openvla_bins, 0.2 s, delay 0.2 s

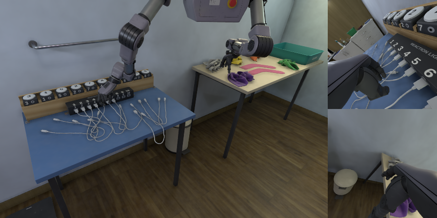R 448 -293 1410, -4 84 54, -18 -53 83, 96, tips 15 -12 123, 26 105 124, 5 106 125, -16 106 122, -40 102 103. L -353 -40 1190, -2 86 52, 80 -30 53, 23, tips 14 -28 124, 22 -66 125, 5 -66 125, -11 -40 63, -27 -39 57. Base. Camera 695, 4 -84 -54

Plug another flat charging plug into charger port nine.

128 128 128 128 128 128 255 128 128 128 128 128 128 128 128 128 128 128 128 128 128 128 163 129 130 130 129 130 60 128 128 128 128 128 128 128 128 128 128 128 128 128 128 128 128 128 128
